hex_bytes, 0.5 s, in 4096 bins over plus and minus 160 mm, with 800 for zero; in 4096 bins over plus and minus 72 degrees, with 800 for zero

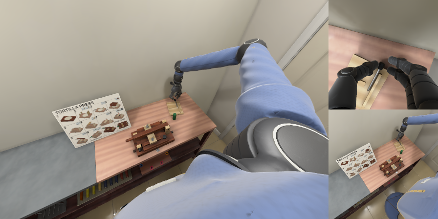R 108 772 835, -2 99 14, 82 -6 57, 23, tips 0 -24 176, 15 22 178, -15 22 178. Base. Head -30 49. Camera 1702, 0 76 65, 100 0 0

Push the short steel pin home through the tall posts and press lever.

7EC7CA8F781B808784D9A800800800800800800800800800800800800800800
